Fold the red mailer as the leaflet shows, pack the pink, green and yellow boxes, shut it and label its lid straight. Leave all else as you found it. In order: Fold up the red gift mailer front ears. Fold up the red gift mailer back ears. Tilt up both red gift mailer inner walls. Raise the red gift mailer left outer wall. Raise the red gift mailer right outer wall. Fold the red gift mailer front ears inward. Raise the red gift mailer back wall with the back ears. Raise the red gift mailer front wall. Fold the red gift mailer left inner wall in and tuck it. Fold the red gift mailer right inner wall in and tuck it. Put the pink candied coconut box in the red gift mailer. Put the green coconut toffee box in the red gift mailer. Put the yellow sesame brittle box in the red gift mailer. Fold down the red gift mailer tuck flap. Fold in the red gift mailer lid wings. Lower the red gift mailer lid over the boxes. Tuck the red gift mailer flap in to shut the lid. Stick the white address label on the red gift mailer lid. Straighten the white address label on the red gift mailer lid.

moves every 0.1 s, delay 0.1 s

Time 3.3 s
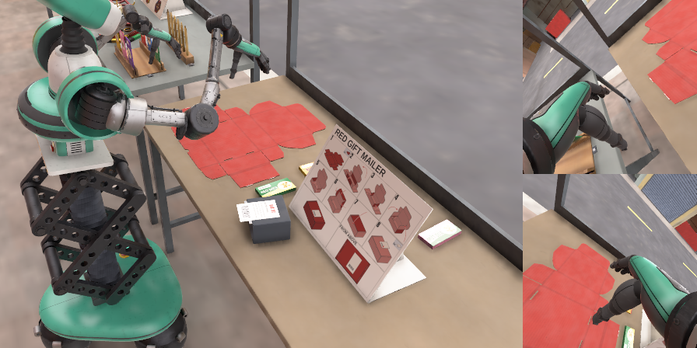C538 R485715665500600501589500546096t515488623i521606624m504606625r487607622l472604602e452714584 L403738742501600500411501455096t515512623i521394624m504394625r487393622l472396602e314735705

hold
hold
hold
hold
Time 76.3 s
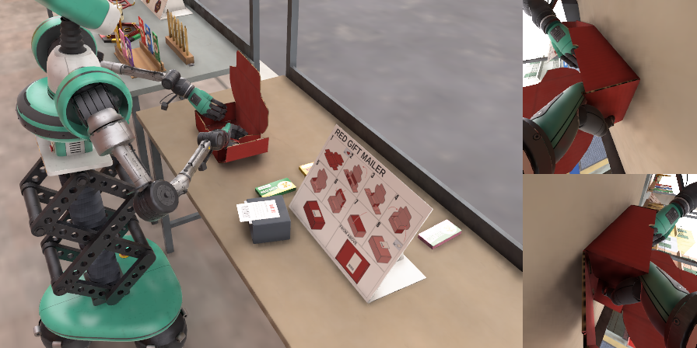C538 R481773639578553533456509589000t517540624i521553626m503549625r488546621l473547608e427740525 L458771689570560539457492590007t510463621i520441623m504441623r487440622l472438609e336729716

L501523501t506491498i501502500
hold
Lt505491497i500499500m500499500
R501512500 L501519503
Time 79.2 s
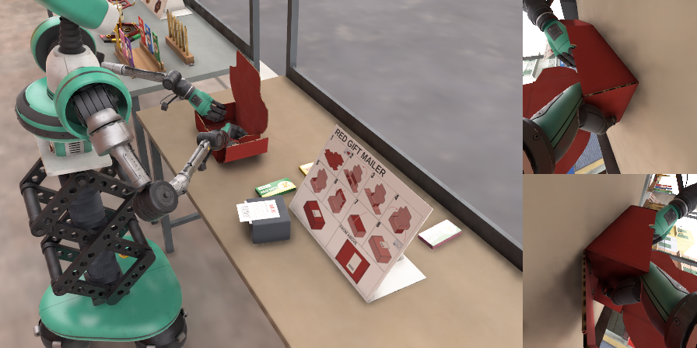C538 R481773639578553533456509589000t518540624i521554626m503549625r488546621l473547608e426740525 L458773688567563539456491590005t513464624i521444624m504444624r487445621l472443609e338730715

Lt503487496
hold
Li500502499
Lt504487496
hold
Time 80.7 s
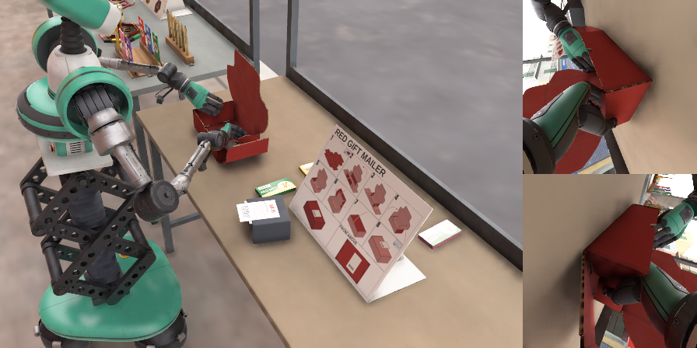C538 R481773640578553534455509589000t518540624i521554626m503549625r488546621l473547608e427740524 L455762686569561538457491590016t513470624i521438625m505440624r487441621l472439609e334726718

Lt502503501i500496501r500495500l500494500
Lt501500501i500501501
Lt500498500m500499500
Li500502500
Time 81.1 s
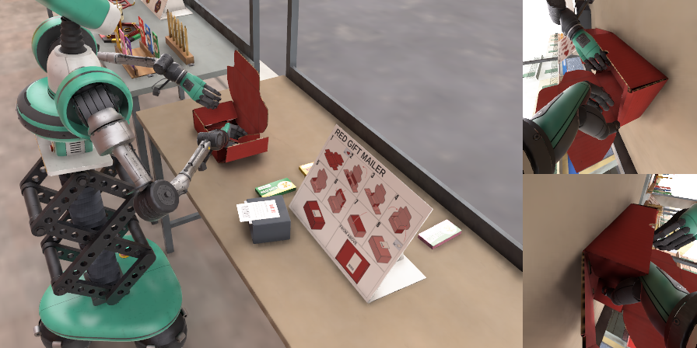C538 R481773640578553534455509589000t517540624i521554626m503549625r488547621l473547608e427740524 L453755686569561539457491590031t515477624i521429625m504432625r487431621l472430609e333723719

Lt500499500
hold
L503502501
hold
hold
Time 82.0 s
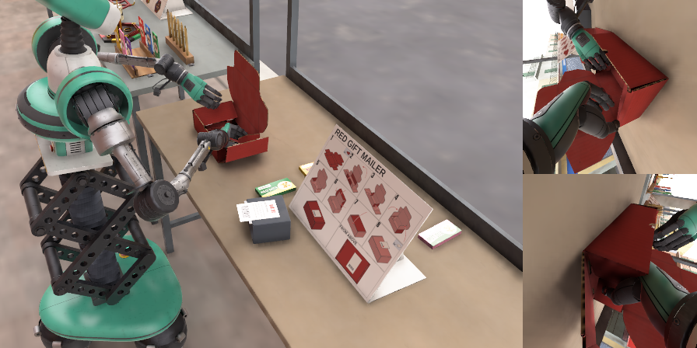C538 R481773640578553534455509589000t517540624i521554626m503549625r488547621l473547608e427740524 L454756686567564537457493590029t515475624i521431625m504431625r487431621l473429609e335724719

L512507501482497513500r500499500
L508513499488498509500
L505520499497499504500t500499500i500502500m500502500r500502500l500502500
L504522497511501502500t502492499i500503500m500501500r500506500l500506500
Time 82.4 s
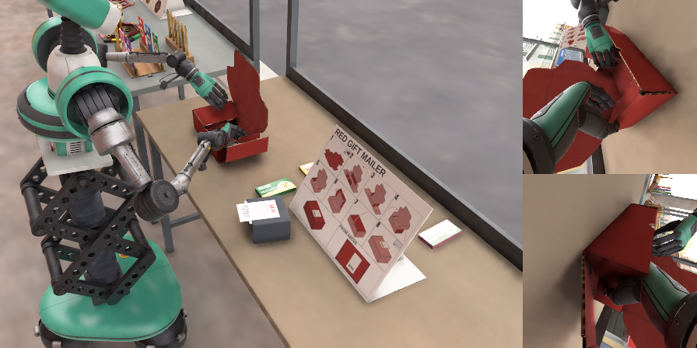C538 R481773640578553534455509589000t517540624i521554626m503549625r488547621l473547608e427740524 L457759686554581523453506588033t514478625i521430625m504431625r487430621l472427609e342725718

L506516498522503501500t502488498i500504499m500502500
L508509500527507499500t502487498i500504499
L509508504525510496500t501487497i500504499m500502499r500502500l500502500
L506510508510507488500t500488497i500504499
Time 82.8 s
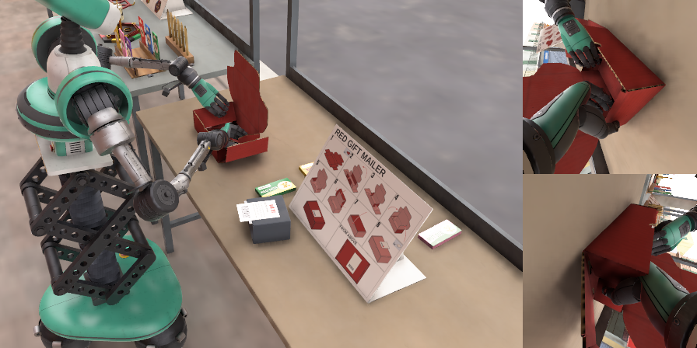C538 R481773640578553534455509589000t517540624i521554626m503549625r488547621l473547608e427740524 L459765686554574539457484589027t515475624i521434625m504432625r487435621l472433609e346727717

L503511510494503481500t499488497i500505499m500502499r500501500l500502500
R502511499 L502513509490500485500i500505499l500501500
R502509499 L504512506t501491498i500505499m500502500r500501500
R502508499 L505509504498502499500t502492498i500505499m500503500r500502500l500501500
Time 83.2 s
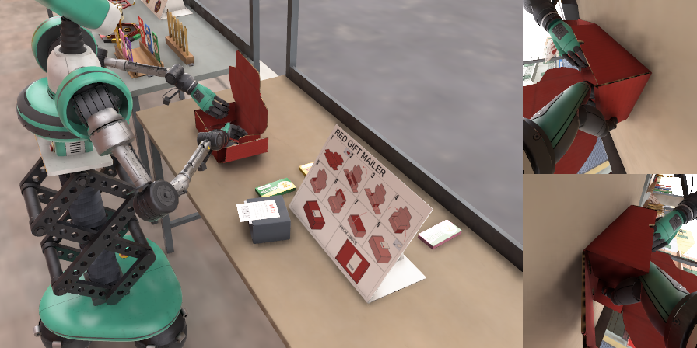C538 R481773639578553533456509589000t518540624i521554626m503549625r488546621l473547608e426740524 L461768689569562538459490591016t514466622i521437624m504434624r487436621l472435609e340728717

R502507499 L503505502498503499500t502492498i500505499
R502506500 L501503502499502499500t502490498i500505499m500503500r500502500l500502500
L501503501t501490497i500505498m500503499l500502500
Lt501489496i499506498m500503499r500502500l500502500
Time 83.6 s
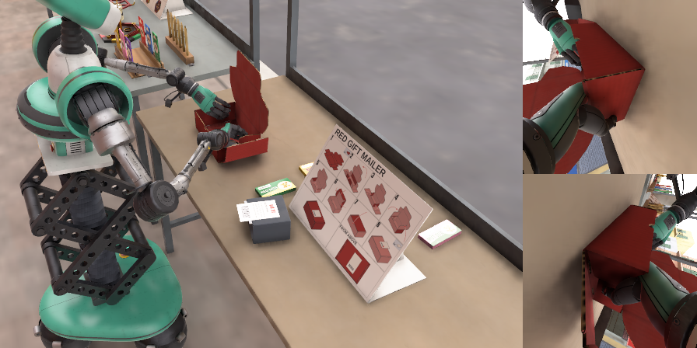C538 R481773639578553533456509589000t518540624i521554626m503549625r488546621l473547608e426740524 L462770690571561535461494592010t514464622i521441623m504437624r487438621l472436609e340727717

L501503500t502488496i499507498m500503499r500502500l500502500
Lt502487496
Lt502486496i500507498m500502500
Lt503484495i500508498m500502500r500501500l500501500
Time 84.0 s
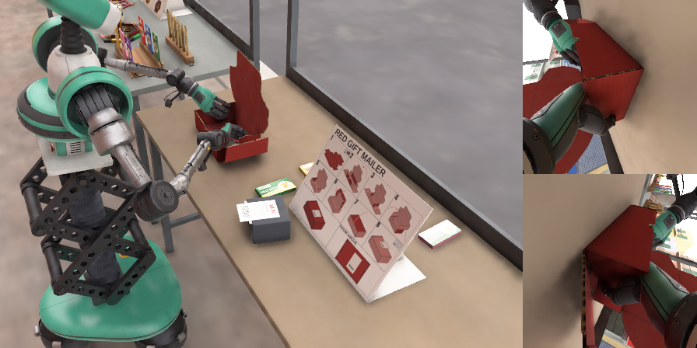C538 R481773639578552534456509589000t518540624i522554626m503549625r488547621l473547608e426740524 L462771690571562535461493592006t513462622i520442623m505441623r487441621l472438609e340727717

L502503499t503483494i500510497m500503500r500502500l500502500
L502506499499503500500t503482493i500511496m500504499
L502510499499505499500t502486495i500508497m500503499r500502500l500502500
L501514500t502488496i500504499m500501500
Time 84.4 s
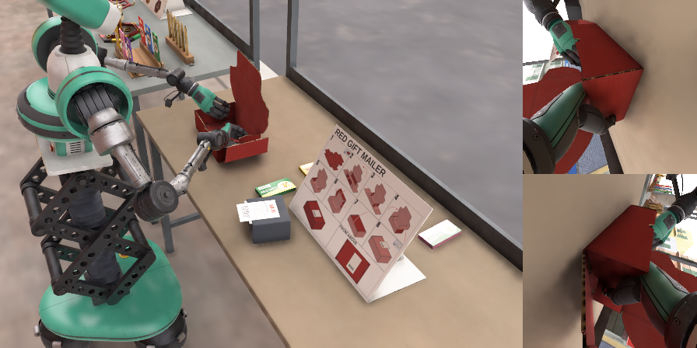C538 R481773639578552534456509589000t518540624i522554626m503549625r488547621l473547608e426740524 L462771690571562533462494592004t513462623i521443624m504443623r487442621l472440609e340726718

L501519500500503500500t503488496i499503499m500499500
L501522500t503490497i499502500
L501524501t504490497i500501500m500498501
Lt504490498
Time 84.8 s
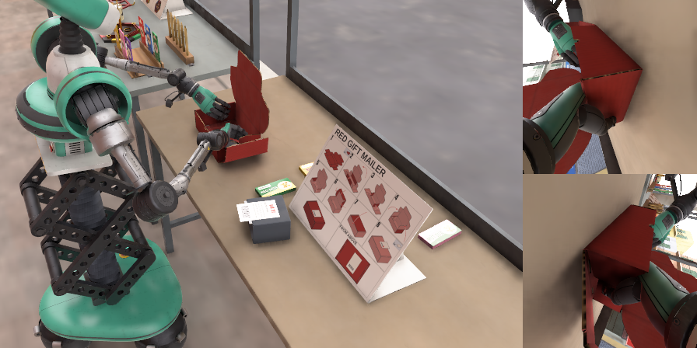C538 R481773639579552533456509589000t518540624i522554626m503549625r488547621l473547608e426740524 L462772690571563532463495593007t512465623i520444624m504442623r487443621l472441609e341726718

L500522501t504490498
Lt504491498i499500500
hold
L500520502t504487496i500502499
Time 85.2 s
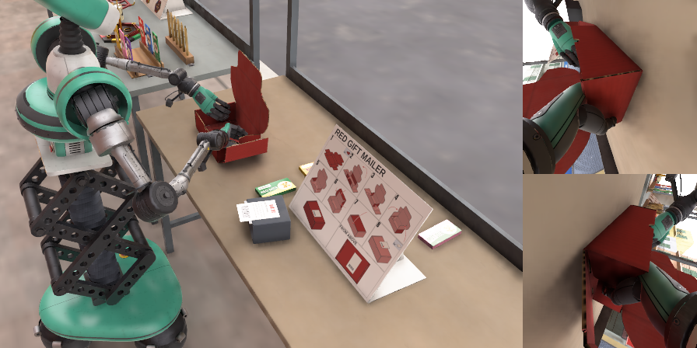C538 R481773639579552533456509589000t518540624i522554626m503549625r488547621l473547608e426740524 L462772689570565531463495593008t512466624i521444624m504441624r487443621l472441609e342726718

L500514502t506476491i500508497m500503499
L500508502t507467484i500513494m500506497
L501503501
L501498500t507467484i499514494m500506498r500502500l501502500
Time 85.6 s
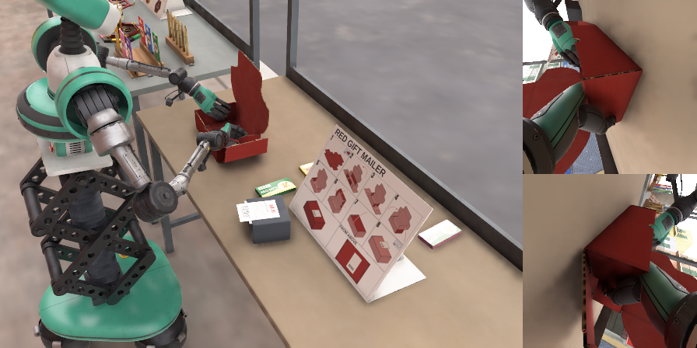C538 R481773639579552533456509589000t518540624i522554626m503549625r488547621l473547608e426740524 L462772690569565532463494593004t513463623i521444624m504444623r487443621l472441609e342726718

L501497500i499515494
L501496500
R502507500 Lt505468484m500506497r501505498
hold
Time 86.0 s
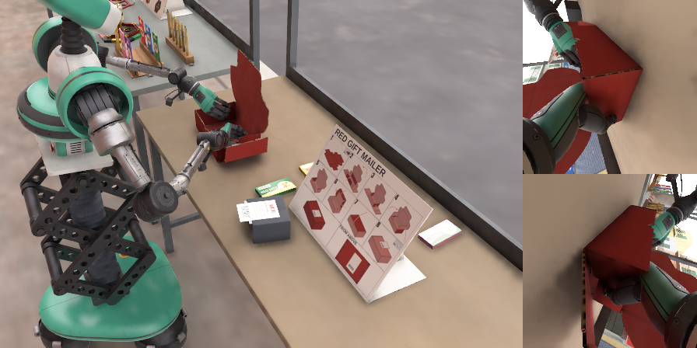C538 R481773639579552534456509589000t518540624i522554626m503549625r488547621l473547608e426740524 L462771690570563532464494593004t514462623i521444624m504444624r487444622l473443609e341725718

hold
L500506499t503471486i499513495m500505498r500503499
L500512499t502477490i499510496m500503499r500502499
L500516499t501482493i500507497m500501499r500501500
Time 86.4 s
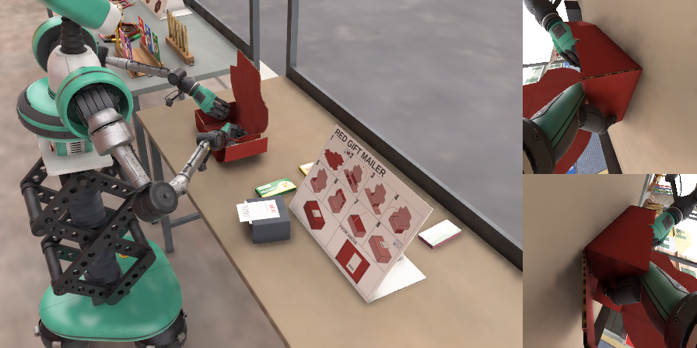C538 R481773639579551534456509589000t518540624i522554626m503549625r488547621l473547608e426740524 L462771690571563532463494593004t514463624i521444624m504444624r488445621l473443609e341725718

L500519500t501485494i500505498
L499520500t503485495i500504499m501500500
L499522500t503487496i499503499r500502499
Lt503488496m500499500
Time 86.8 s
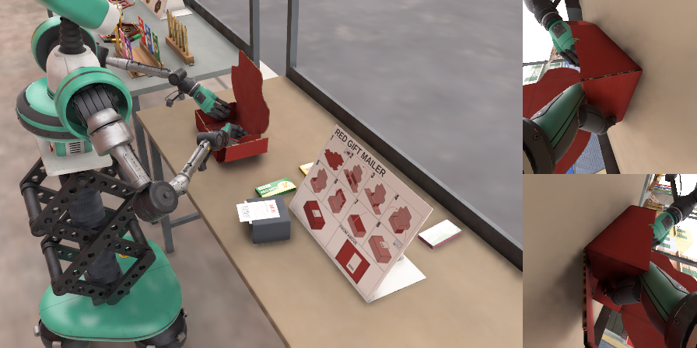C538 R481773639579552533456509589000t518540624i522554626m503549625r488547621l473547608e426740525 L462772690570564532463494593005t513465624i521444624m504444624r488445622l473443609e342726718

Li500502499m500499500
Lt503489497r500501500
Li500501500
Lt503489497
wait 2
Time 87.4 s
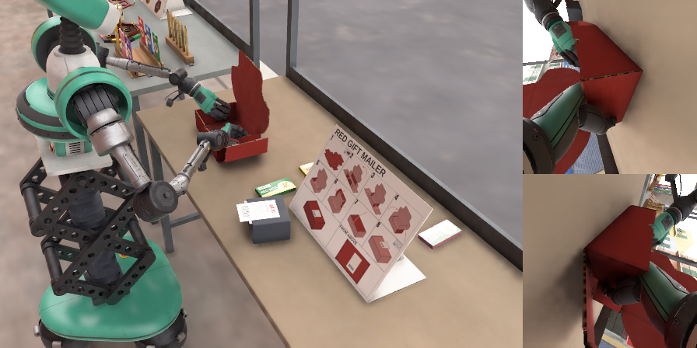C538 R481773639579552533456509589000t518540624i522554626m503549625r488547621l473547608e426740525 L462772690570565531463495593007t512466624i520444624m505443624r487446621l473443609e342726718

L500521501502503496500t502493498
L501521502t501498500i500501500r500501500
Lt500499500i501500500m500501500r500499500
Lt500499500i500500499r500499500
Li500500499
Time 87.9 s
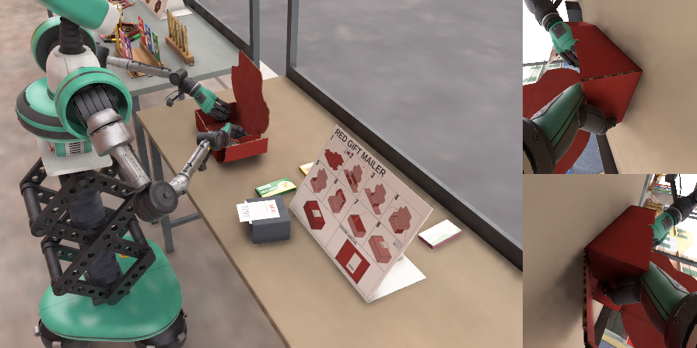C538 R481773639579552533456509589000t518540624i522554626m503549625r488547621l473547608e426740525 L462772689570565531464495593009t512467625i521444624m505443624r487446621l473443609e342726718

Li499500500
Rt501533482r501496498 L500519503t501501499i500497500m500497500r500498500l500497500
L501513502r500497500
L501507501502502495500i500498500r500498500
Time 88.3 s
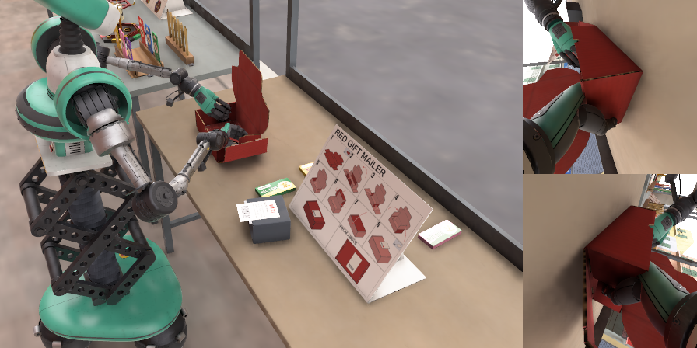C538 R481773639579552533456509590000t518540624i522554626m503549625r488547621l473547608e426740524 L462773689570565530465495593011t512468624i520443624m505443624r487444621l473442609e343726718

L502499500t501504500i500495501m500495501r500493500l500493500
L502492498t502504500i500495501m500495501r500491500l500492500
L501486496t502507500i500491501m500492501r500491500l500492500
L499482496t501502501i500496501m500496501l500495500
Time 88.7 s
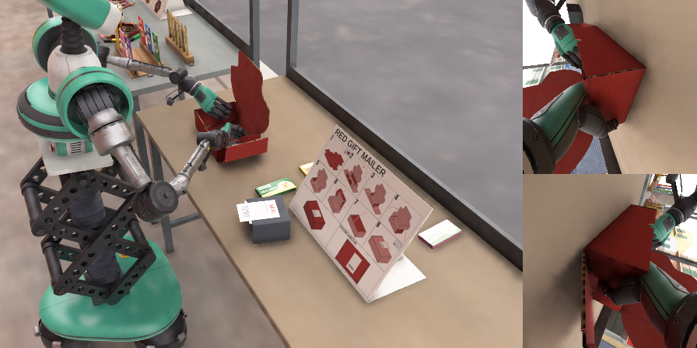C538 R481773640579552534456509589000t518540624i522554626m503549625r488547621l473547608e426740524 L463770689572563530466494594021t514473624i521436625m505437624r487436621l473434609e342725718

L498484496t501505500i501493500m500493500r500493500l500493500
R502507499 L499488497i501495500m500495500r500495500
L499494497i501495499
L500498499i500497500
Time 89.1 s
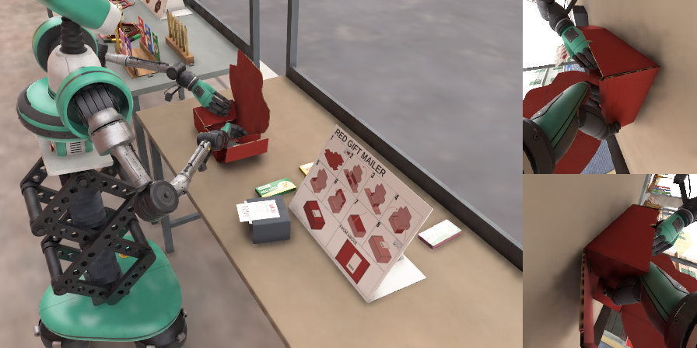C538 R481773640578552535455508589000t518541624i522554626m503549625r488547621l473547608e426740524 L462764687573561530466495594036t516479624i521428625m505430625r487429621l473427609e341724719

Li500499500
Lt500495499i500501500r500504500l500504500
Lt500490499i500504500m500501500
Lt500488498i500505499m500502499
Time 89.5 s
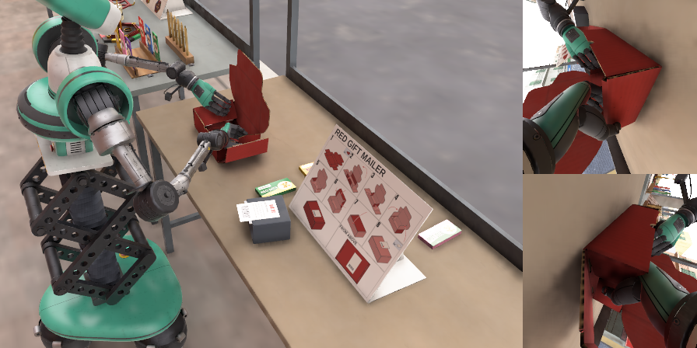C538 R481773640578552535455508589000t518541624i522554626m503549625r488547621l473547608e426740524 L462763687573561530466495594037t516479624i521426625m504429625r487430621l473428609e341723719

L500500499
Li499505499m500502500r500501500l500501500
L500500498
Lt501494499i500503500l500501500
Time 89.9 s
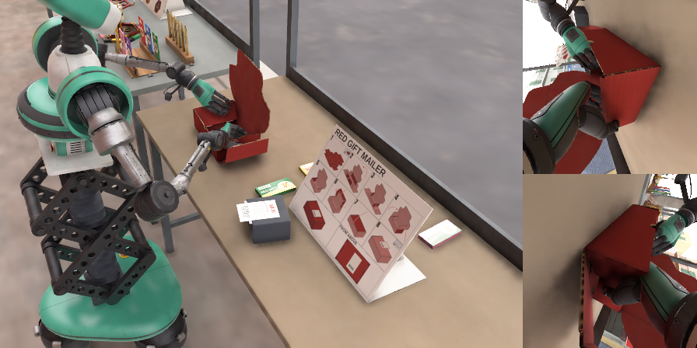C538 R481773640578552535455508589000t518541624i522554626m503549625r488546621l473547608e426740524 L462763687573561530466495594029t515475624i521430625m505431624r487433621l473431609e340723719

Lt501496499i500501500r500501500l500501500
Lt501497500i500499500m500499500
L500503498501499501500t501491499i500502500m500501500
R502508499500500499500 L499508498502496501500t502482496i500507499m500503499
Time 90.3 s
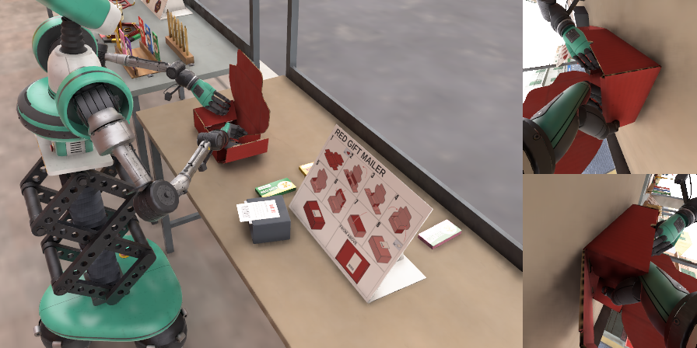C538 R481773640578552535455508589000t518541624i522554626m503549625r488546621l473547608e426740524 L462763687573561530466494594030t515475624i521430625m505431625r487434621l473432609e340723719

L499512498502494501500t503471490i500513497m500506498
R502508499500500500500 L499513499503495501500t504467487i500515496m500507498
R502508499 L499513499503496501500t505466486i500515495m500508498l500501500
R501508499500499500500 L499513499502496501500r500504500l500504500
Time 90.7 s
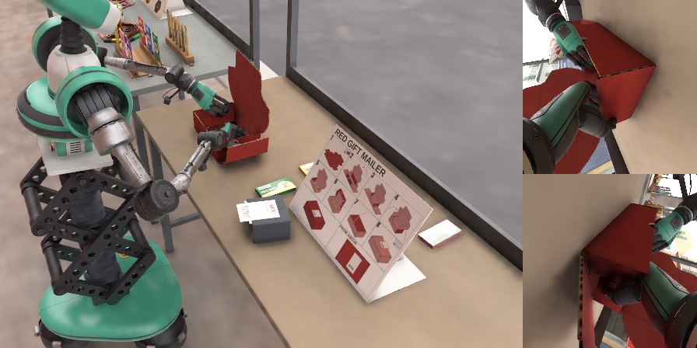C538 R481773639578553534455509589000t517540624i521554626m503549625r488547621l473547608e427739524 L461767689570560538459490591012t512466622i521440623m505438623r487434621l473432609e340726718

L500513497501497502500t509473488i499509497m500505499r500505500l500505500
R501508500 L500513498501498502500t509475489i499509497m500504500r500505500l500505500
R501508500500500500500 L500514498t508474489r500503500
Lt508473488i500510497m500504499r500503500l500503500
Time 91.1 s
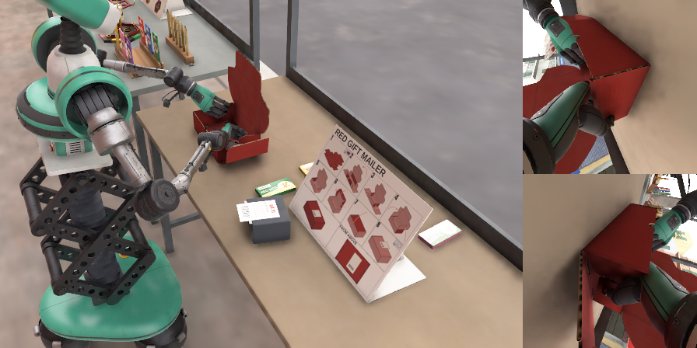C538 R481773639577553535454509589000t517540624i521554626m503549625r488546621l473547608e427739524 L461768689569559542456489589004t511462621i520443622m504443622r487439621l472437609e340728716

Li500511497
hold
Lt509472487
L501512499
hold
L501513499t505485495i500505498m500502499
L500514499500499503500t501500500i500501500m500501500
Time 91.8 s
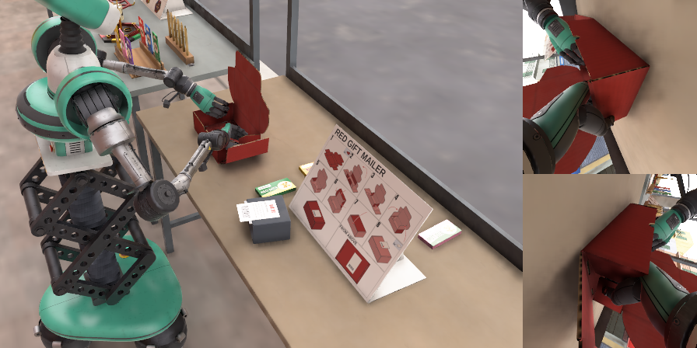C538 R481773639577553534455509589000t517540624i521554626m503549625r488546621l473547608e427739524 L461768689569559542455489589004t510462621i520443623m504443623r487441621l472439609e339729716

L499516499t506500502i501495502m500496502r500501500l500501500
R501508500 L500516499t507495500i501497501
L500514500t506489498i501500500m500498501
L499517501t502489497i500503499
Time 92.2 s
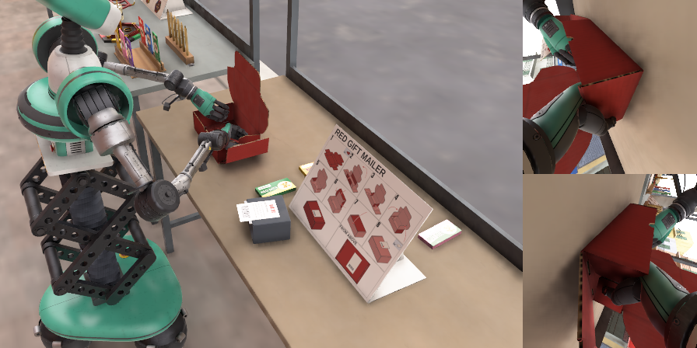C538 R481773639577553534455508589000t517541624i521554626m503549625r488546621l473547608e427739524 L460772688567561542455488588011t512466624i521440624m504441624r487442621l472440609e340730715

L499519501501500500500t503489497
L499519501
L500519502
L500519502
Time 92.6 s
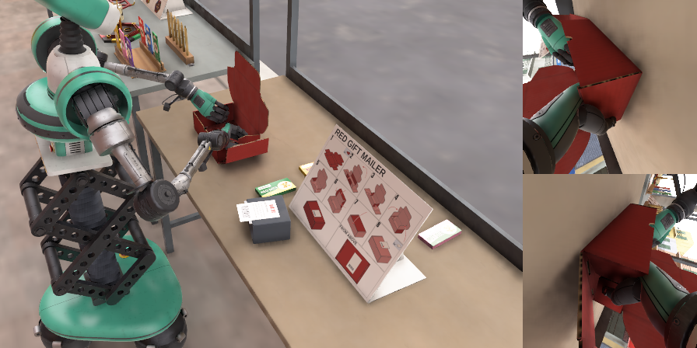C538 R481773639577553534455509589000t517540624i521554626m503549625r488546621l473547608e427739524 L460773688566562542455488588010t511465624i521441624m504441624r487442621l472440609e340730715

hold
hold
L500512502t506481493i500506498m500503499
L500506503t507470487i500512496m500506498
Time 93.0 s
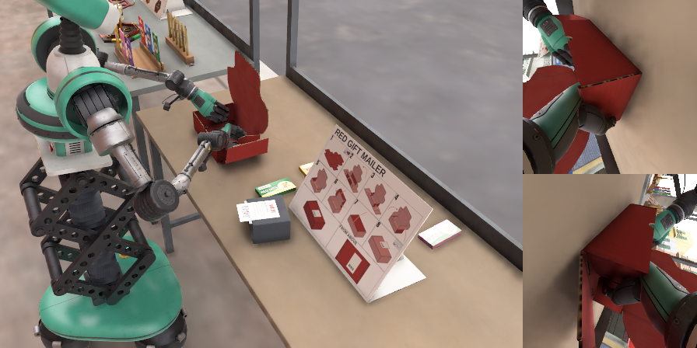C538 R481773639577553534455509589000t517540624i521554626m503549625r488546621l473547608e427739524 L460773688565564542455488589010t511465624i521441624m504441624r487442621l472440609e341730715

L501502502t508466484i499514494m500507497
L501498501t507468485i499513495r500501500l500501500
L501497500t506472487i499511496m500504498
L501496500t505472486m500505498
